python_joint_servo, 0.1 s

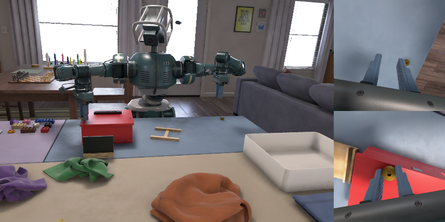R joints 87 66 -77 96 -90 100 88, 457 -376 119, -1 0 -100, -85 -53 1, 23. L joints 114 83 -92 129 -74 105 -41, 310 332 180, 1 0 -100, -100 -1 -1, 30. Torso joints 266. Base. Camera 1605 -227 507, -93 19 -30, 19 98 4
right.servo_j([1.511, 1.160, -1.349, 1.680, -1.568, 1.746, 1.533])
right.gripper.move(0.023)
left.servo_j([1.992, 1.450, -1.601, 2.256, -1.287, 1.828, -0.714])
left.gripper.move(0.030)
torso.move(0.266)
base.move(0.000, 0.000, 0.000)

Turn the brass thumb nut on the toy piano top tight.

right.servo_j([1.503, 1.156, -1.341, 1.675, -1.575, 1.750, 2.071])
right.gripper.move(0.000)
left.servo_j([1.993, 1.448, -1.601, 2.255, -1.286, 1.828, -0.714])
